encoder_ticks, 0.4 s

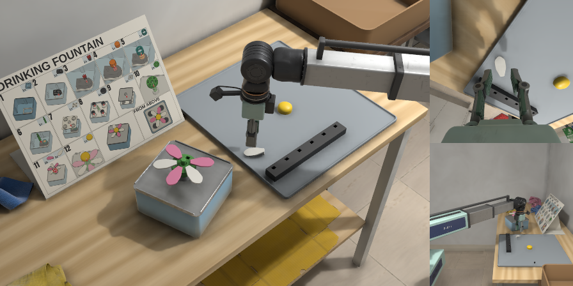R joints 47 91 168 168 0 -91 3, 589 -585 76, 0 0 -100, -77 -64 0, 37. Torso joints 596. Base. Camera 1320 125 1109, -45 -52 -72, -76 65 0
2587,3086,168,168,2048,1007,2077,37,596,0,0,2048

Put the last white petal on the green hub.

2585,3070,169,169,2048,1024,2033,37,596,0,0,2048
